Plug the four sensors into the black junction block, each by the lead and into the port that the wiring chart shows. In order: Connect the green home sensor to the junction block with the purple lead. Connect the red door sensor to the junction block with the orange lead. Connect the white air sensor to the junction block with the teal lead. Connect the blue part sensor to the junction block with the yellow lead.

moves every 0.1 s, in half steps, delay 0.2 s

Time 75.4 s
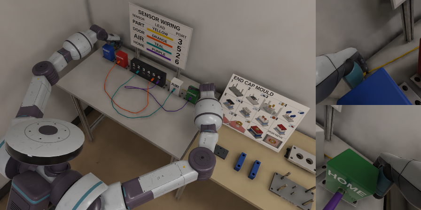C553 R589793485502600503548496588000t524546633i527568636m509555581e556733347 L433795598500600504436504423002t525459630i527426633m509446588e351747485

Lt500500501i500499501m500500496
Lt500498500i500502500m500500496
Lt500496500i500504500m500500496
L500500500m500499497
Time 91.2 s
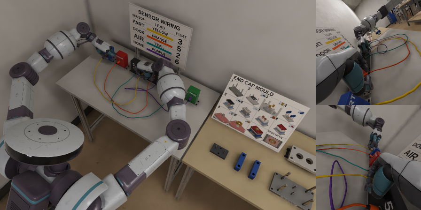C553 R485781518483597519426475562000t526547633i527568636m509556579e533736384 L431772546534594497415532542008t524462633i526421635m509446593e323745479

R501504502500500500500
R503504501
hold
hold
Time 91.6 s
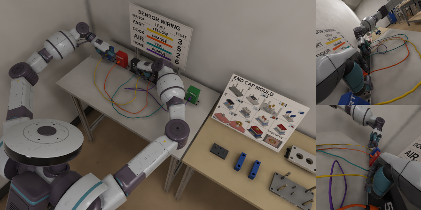C553 R484781518483597519426475562000t525547634i527568637m509556579e533737384 L431772546534594497415532542008t524462633i526421635m509446593e323745480

hold
hold
R499500498
R495500493
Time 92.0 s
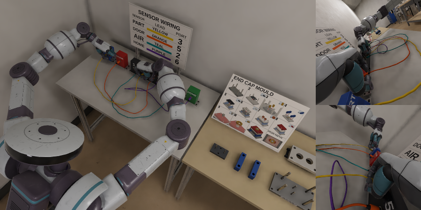C553 R484781518483597519426475562000t525547634i527567637m509556579e533737384 L432772546534594496415532542008t524462633i526421635m509446593e323745479

R495500493
hold
Rt502508496i502492495
hold
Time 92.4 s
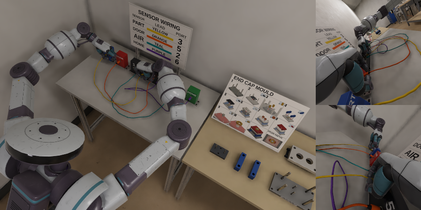C553 R484781517483597519426475562000t523548634i527567637m509556579e534737383 L432772546534594496415532542008t524462633i526421635m509446593e323745480

R500500500
hold
hold
hold
R500500500
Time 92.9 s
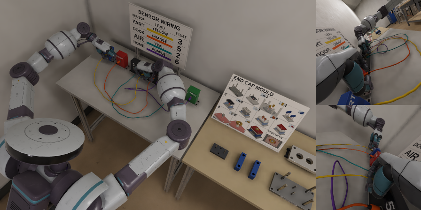C553 R484781517483597518426475562000t524548634i528567636m509556579e534737383 L432772546534594496415532542008t524462633i526421635m509446593e323745479

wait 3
L497498499
Rt501506497i500494496m500500501 L481490497504494498500
R499498498t501499498i500502498m500499506 L463478494509488496500
R496494495t501492500i499509499m500498510 L449470491513482495500
R492488491t501490500i499511499m500500508 L445466488512480493500
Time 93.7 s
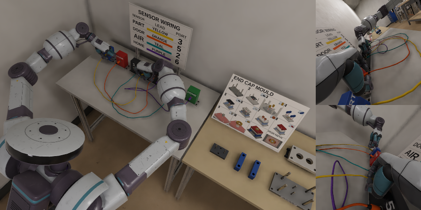C553 R484781517482597518426475562000t524547633i527568636m509555580e534737383 L428770546535594501414532539008t524462633i526421635m509446593e317745477

R496476491m499501508 L443466487512480493500
R501462493m499500505 L443468489512482493500
R498444490e504466494 L443468489512482493500
R496434480500502500500e512458482 L443468489512482493500
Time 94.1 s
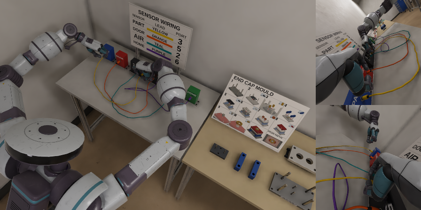C553 R484776516483597519426475562008t525538633i526579635m508555592e535735382 L417763544538591515410532530008t524462633i526421635m509446593e299743469

R512436456506508499500m500500501e540458442 L443466489513482495500
R537448432511516500500e564464410 L445466488513480495500
R554464418514520498500e573464384 L447466488512480493500
R560474416514522498500 L449468487513482495500
